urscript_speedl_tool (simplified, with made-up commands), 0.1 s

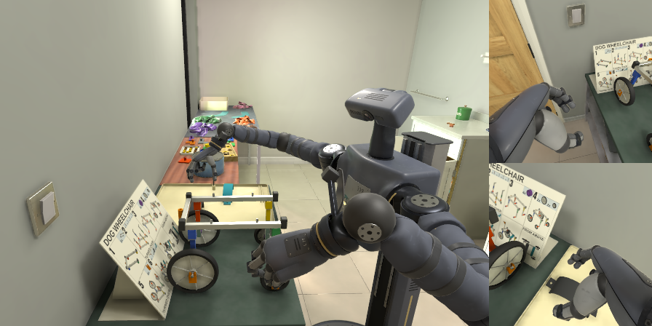R -165 520 1220, 6 94 -33, -99 1 -16, 78, tips 15 1 124, 24 93 126, 6 93 125, -10 41 66, -22 39 59. L 64 396 506, -8 86 50, 99 0 16, 43, tips 14 -18 124, 23 -75 125, 6 -75 125, -10 -40 66, -21 -39 60. Base. Camera 1523, 0 35 94, 100 -1 0

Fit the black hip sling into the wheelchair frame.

right: speedl(in_tool([-0.162, 0.078, 0.132, -0.16, -0.23, 0.23]), a=5)
right: rq_move(49)
right: set_thumb([0.000, 0.000, 0.000])
right: set_index([0.000, 0.000, 0.000])
right: set_middle([0.000, 0.000, 0.000])
right: set_ring([0.000, 0.000, 0.000])
right: set_little([0.000, 0.000, 0.000])
left: speedl(in_tool([0.000, 0.000, 0.000, 0.00, 0.00, 0.00]), a=5)
left: rq_move(142)
left: set_thumb([0.000, 0.000, 0.000])
left: set_index([0.000, 0.000, 0.000])
left: set_middle([0.000, 0.000, 0.000])
left: set_ring([0.000, 0.000, 0.000])
left: set_little([0.000, 0.000, 0.000])
set_base([0.000, 0.000, 0.00])
